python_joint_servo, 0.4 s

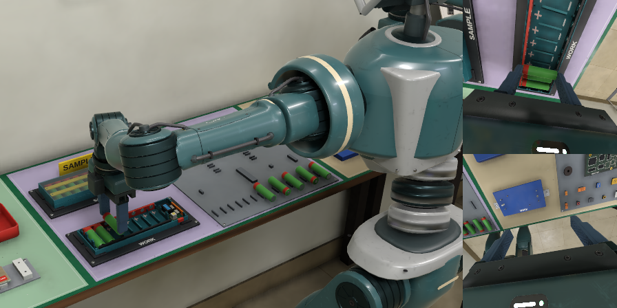R joints 101 82 -87 131 -79 100 -129, 313 -322 221, -1 -1 -100, -1 -100 1, 110. L joints 65 91 -85 110 -96 71 -71, 335 464 50, 0 0 -100, -100 1 0, 63. Torso joints 390. Base. Camera -739 1025 934, 67 -54 -52, -60 -80 5
right.servo_j([1.768, 1.435, -1.515, 2.293, -1.383, 1.753, -2.257])
right.gripper.move(0.110)
left.servo_j([1.139, 1.595, -1.487, 1.915, -1.681, 1.242, -1.238])
left.gripper.move(0.063)
torso.move(0.390)
base.move(0.000, 0.000, 0.000)

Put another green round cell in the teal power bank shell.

left.servo_j([1.122, 1.587, -1.499, 1.907, -1.692, 1.215, -1.234])
left.gripper.move(0.053)
